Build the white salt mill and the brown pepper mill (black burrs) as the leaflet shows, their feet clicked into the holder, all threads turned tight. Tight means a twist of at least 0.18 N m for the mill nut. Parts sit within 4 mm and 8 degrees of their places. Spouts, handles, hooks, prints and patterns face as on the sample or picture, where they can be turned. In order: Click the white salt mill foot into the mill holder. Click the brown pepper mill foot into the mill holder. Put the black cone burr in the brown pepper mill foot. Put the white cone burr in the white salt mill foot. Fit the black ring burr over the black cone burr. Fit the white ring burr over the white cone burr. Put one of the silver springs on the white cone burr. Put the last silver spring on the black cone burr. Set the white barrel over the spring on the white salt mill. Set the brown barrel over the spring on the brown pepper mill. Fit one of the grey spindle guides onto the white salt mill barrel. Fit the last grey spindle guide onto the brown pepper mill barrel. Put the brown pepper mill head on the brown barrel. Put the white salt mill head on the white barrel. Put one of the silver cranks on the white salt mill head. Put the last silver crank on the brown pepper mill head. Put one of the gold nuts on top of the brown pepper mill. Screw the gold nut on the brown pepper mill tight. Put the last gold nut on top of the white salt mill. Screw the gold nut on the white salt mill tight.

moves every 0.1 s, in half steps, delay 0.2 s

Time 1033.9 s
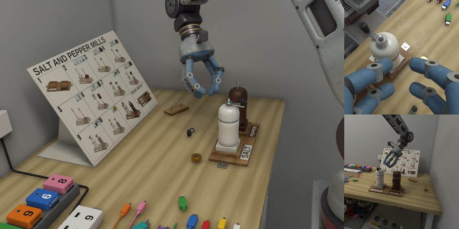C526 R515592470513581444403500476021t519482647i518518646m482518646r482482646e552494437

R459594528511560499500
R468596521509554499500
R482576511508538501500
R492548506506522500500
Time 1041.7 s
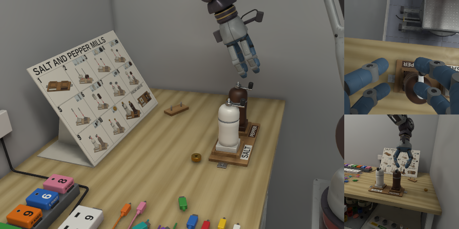C526 R549584495537592490478499402032t519476647i518524647m482524647r482476647e565484426

R477566604505486527500
R478570600505484527500
R479576599505484527500
R480580595504486527500
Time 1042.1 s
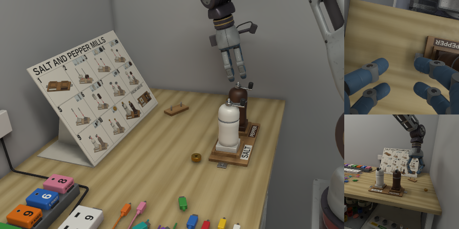C526 R544597517521598496488498401032t519476647i518524647m482524647r482476647e563493441

R483584587502488524500
R485584575503490522500
R491572552503492516500
R495552528503494510500
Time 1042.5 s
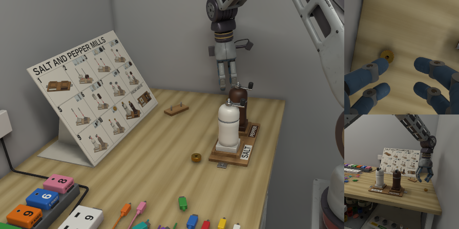C526 R540613534505600498497498400032t519476647i518524647m482524647r482476647e563506456

R497528509502498505500
R499510504
hold
hold
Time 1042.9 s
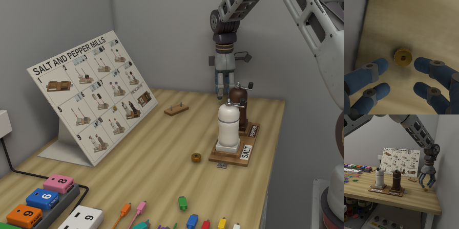C526 R539620538500600500499500400032t519476647i518524647m482524647r482476647e564510460

R501512496
R503524492
R502530494
R501524498t500502500i500498500m500497500r500502500
R500516500t500505500i500494500m500494500r500506500
